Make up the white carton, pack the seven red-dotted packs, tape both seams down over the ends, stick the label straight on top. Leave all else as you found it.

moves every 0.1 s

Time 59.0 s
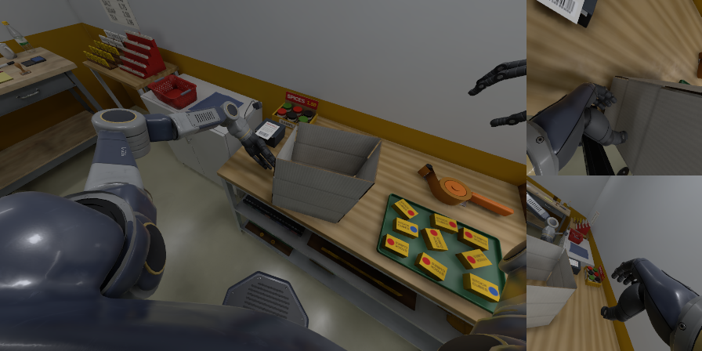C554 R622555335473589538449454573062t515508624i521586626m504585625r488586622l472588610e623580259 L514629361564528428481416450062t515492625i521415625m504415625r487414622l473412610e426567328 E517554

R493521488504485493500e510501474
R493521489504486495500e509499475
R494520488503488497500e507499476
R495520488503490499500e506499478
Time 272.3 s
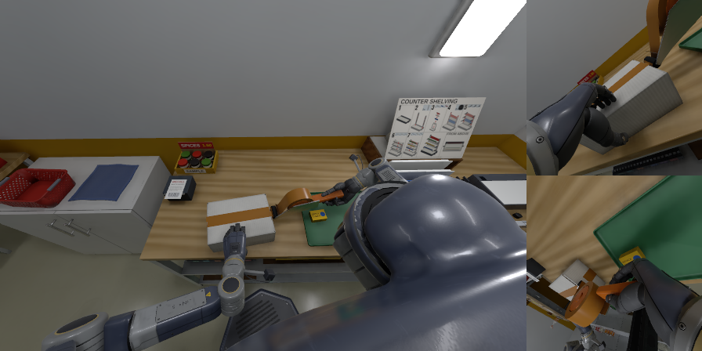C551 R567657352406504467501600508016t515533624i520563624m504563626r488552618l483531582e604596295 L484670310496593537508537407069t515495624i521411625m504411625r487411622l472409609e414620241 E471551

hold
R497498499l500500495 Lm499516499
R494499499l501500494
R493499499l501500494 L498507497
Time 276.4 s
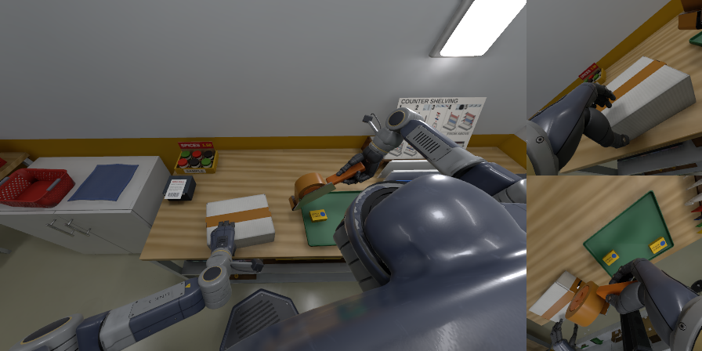C551 R573620353419551471550586512016t515533624i521564624m504563626r488552618l482533570e617568286 L474659309498597525513525404073t515499624i521407625m504416626r487407622l473408608e407615239 E471551

R482460495502501489500 L470467496492497499500m500489499
R487470496501500492500 L468470494492497499500
R492481497501500495500 L463475492492496499500m500497500e474477487
R496490498 L458479490492496499500e471473482
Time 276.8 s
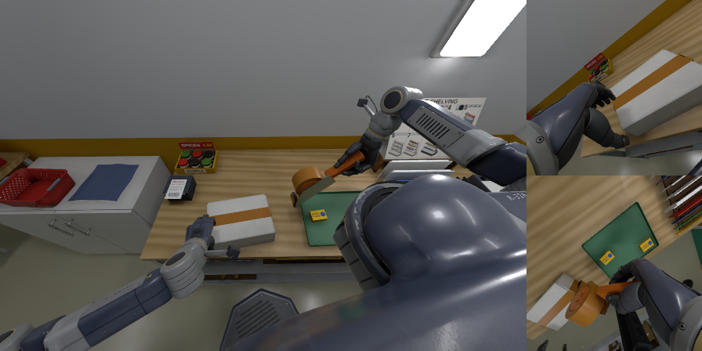C551 R568610352426562474561578514016t515533624i521564624m504563626r488552618l482533570e617556287 L459647306499599513518513402078t515500624i521407625m504407625r487406622l473408608e397606236 E471551

R498495499500500501500 L455481488492497499500
L454481486493497498500
L454482486493496498500
L455482486492496499500e482468473
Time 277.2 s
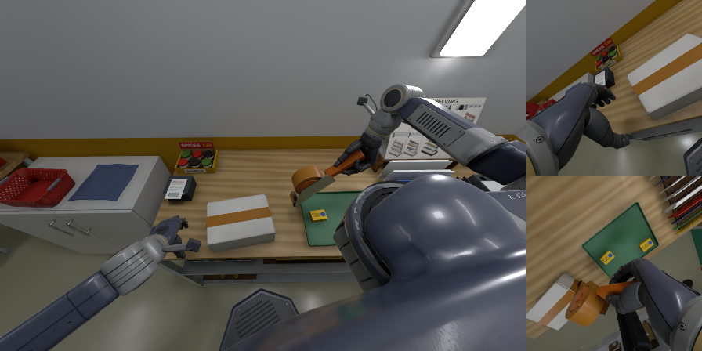C551 R568609352426562473561578514016t515533624i521564624m504563626r488552618l482533570e617556287 L439639300501600501523501403078t515500624i521407625m504407625r487406622l473408608e386594222 E471551

L455482486492496499500e485467473
L456481486493497499500e489469470
R500499498 L457480484496498500500e493471465
L458478481
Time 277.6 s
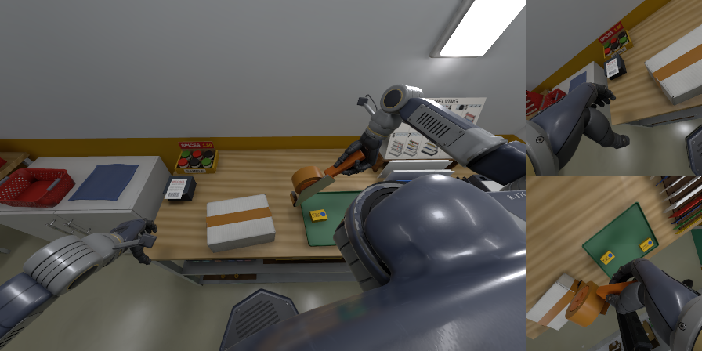C551 R568609352426562473560578514016t515533624i521564624m504563626r488552618l482533570e617556287 L419630294501600493527493404078t515500624i521407625m504407625r487406622l473408608e381579208 E471551

L460477478501499500500
L462475477503500501500
L462474476504501501500
L463475476505501501500e520483453
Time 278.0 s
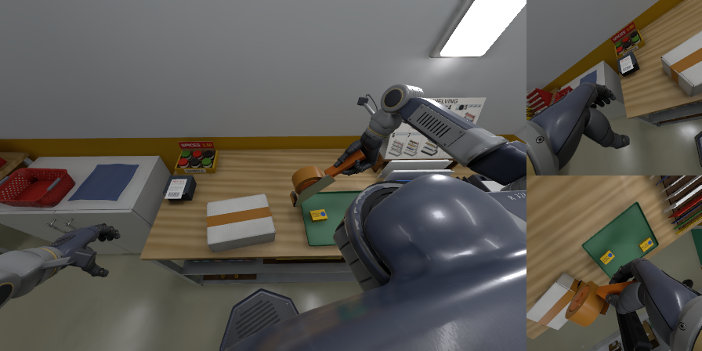C551 R568609352426562473560578514016t515533624i521564624m504563626r488552618l482533570e617556287 L402619284500600498527498404078t515500624i521407625m504407625r487406622l473408608e385571187 E471551

L464475476506501502500e523485456
L466474475507501502500
L470474473510503502500
L475474474512504503500e536516466
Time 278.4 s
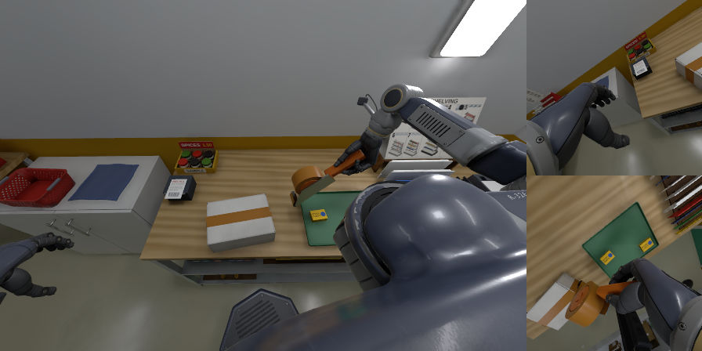C551 R568609352426562473560578514016t515533624i521564624m504563626r488552618l482533570e617556287 L388607274497599512524512404078t515500624i521407625m504407625r487406622l473408608e398567167 E471551

L485480483509504503500e526550489
L493490490506502501500e519581516
L495497492504501500500e517569521
L495497492503501500500e513535512
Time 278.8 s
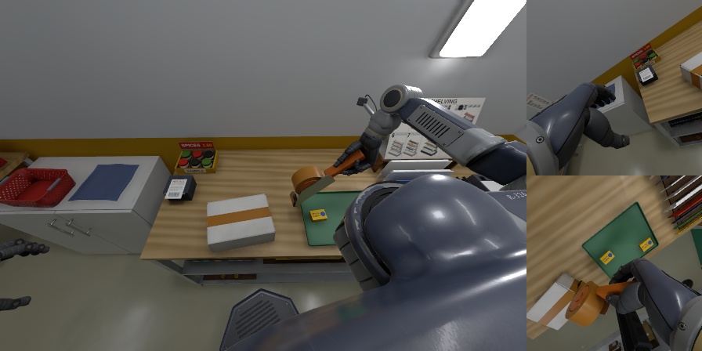C551 R568609352426562473560578514016t515533624i521564624m504563626r488552618l482533570e617556288 L384603270496598522520522405078t515500624i521407625m504407625r487406622l473408608e409594168 E471551

L496495492503501501500e509518505
L497494492503501501500e508517506
L498494491504501501500e509518509
L497494492504501501500e508518510
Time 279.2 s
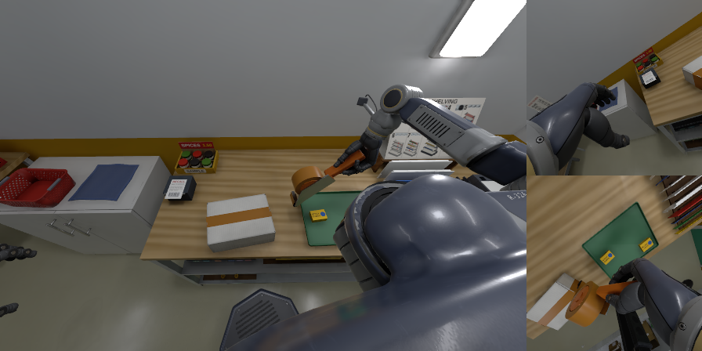C551 R568609352426562473560578514016t515533624i521564624m504563626r488552618l482533570e617556288 L382600267494596527518528406078t515500624i521407625m504407625r487406622l473408608e413602171 E471551

L496494493504502500500e506516510
L495492491505502501500e508517512
L493490487507502502500e512519513
L495492489506502501500e509514509
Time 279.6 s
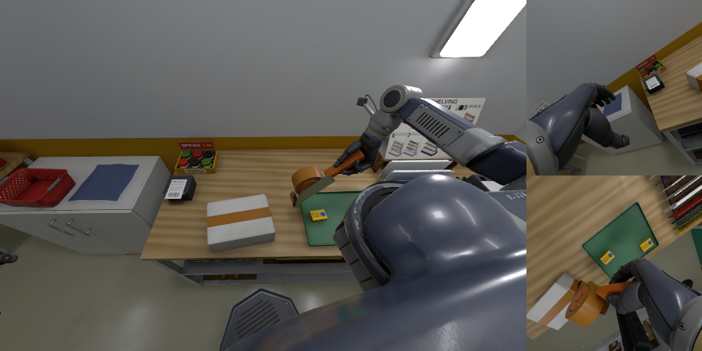C551 R568610352426562473561578514016t515533624i521564624m504563626r488552618l482533570e617556287 L380596263494593536515536408078t515500624i521407625m504407625r487406622l473408608e417611176 E471551

L498497494
hold
hold
hold
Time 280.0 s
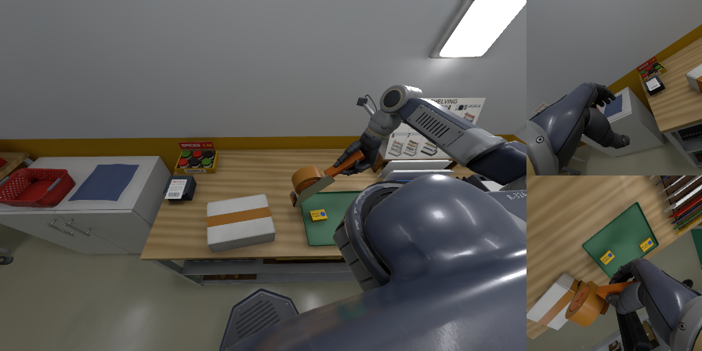C551 R568610352426562473560578514016t515533624i521564624m504563626r488552618l482533570e617556288 L380596263494593537515537408078t515500624i521407625m504407625r487406622l473408608e418612177 E471551

hold
hold
L500500499
hold
L500500499
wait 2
B499499500
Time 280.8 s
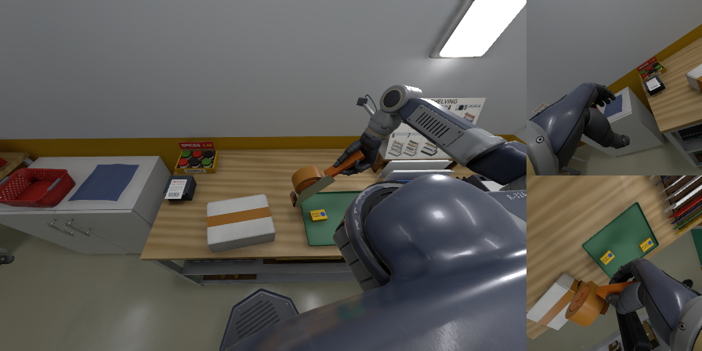C551 R568610352426562473560578514016t515533624i521564624m504563626r488552618l482533570e617556288 L380596264494593537515537408078t515500624i521407625m504407625r487406622l473408608e418612177 E471551

B497493500
B492483500
B487472500
B483463500
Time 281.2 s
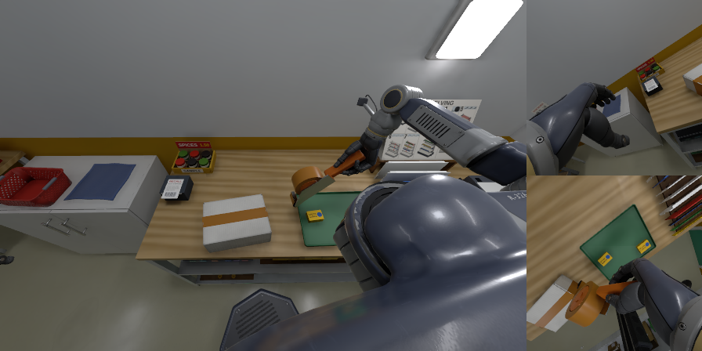C551 R569609352426562473561578514016t515533624i521563624m504563626r488552618l482533570e620556287 L381597263495593537515537408078t515500624i521407625m504407625r487406622l473408608e421612178 E471551

B479455500
B476449500
B474445500
B474443500
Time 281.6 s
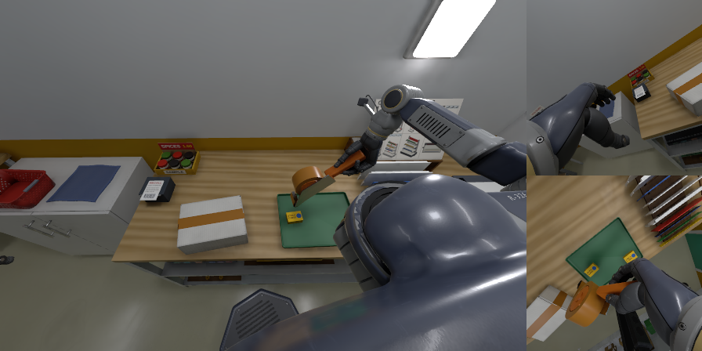C551 R568610352426562473560578514016t515533624i521564624m504563626r488552618l482533570e617556287 L380596263494593537515537408078t515500624i521407625m504407625r487406622l473408608e418612177 E471551

B474443501
B474445501
B476449500
B479454500
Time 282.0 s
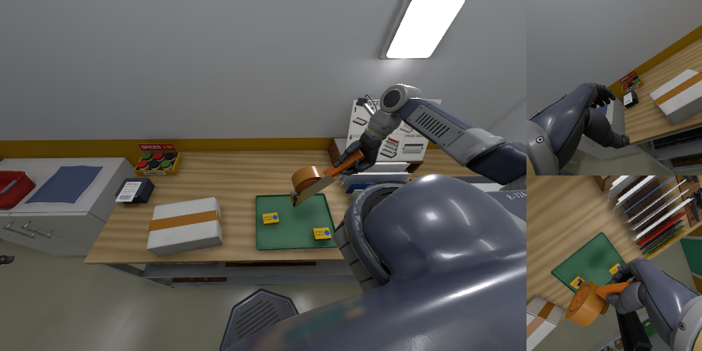C551 R568610352426562473560579514016t515533624i521564624m504563626r488552618l482533570e616556287 L379596264494593537515537408078t515500624i521407625m504407625r487406622l473408608e417612177 E471551

B482462500
B486471500
B491480500
B496490500
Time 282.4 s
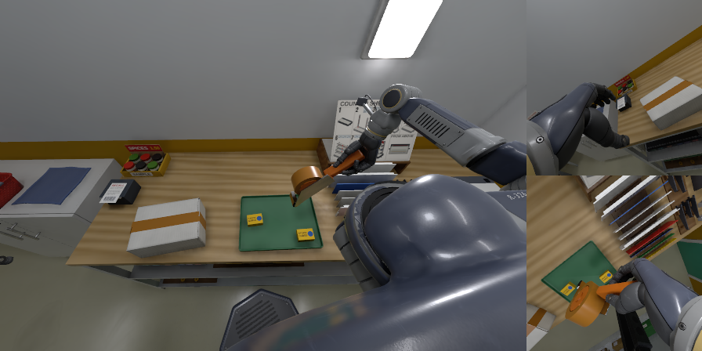C551 R567610352426562473560579514016t515533624i521564624m504563626r488552618l482533570e615556287 L379596263494593537515537408078t515500624i521407625m504407625r487406622l473408608e416612177 E471551

hold
hold
hold
hold
